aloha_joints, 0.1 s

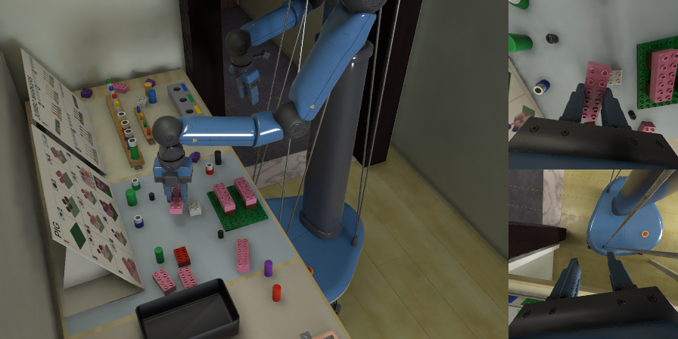R joints -4 -55 141 0 -97 -1, 75 -216 88, -19 -1 -98, -9 100 0, 46. L joints -23 19 83 0 -102 75, 513 34 77, -1 0 -100, -79 61 0, 30. Torso joints 701. Base. Camera 958 942 1056, -46 -59 -67, -79 61 0
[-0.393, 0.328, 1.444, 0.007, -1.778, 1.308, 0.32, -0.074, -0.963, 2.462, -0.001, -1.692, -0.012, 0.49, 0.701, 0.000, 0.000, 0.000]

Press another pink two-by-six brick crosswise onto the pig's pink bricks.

[-0.406, 0.278, 1.541, 0.006, -1.825, 1.165, 0.00, -0.072, -0.963, 2.462, -0.001, -1.691, -0.014, 0.49, 0.701, 0.000, 0.000, 0.000]
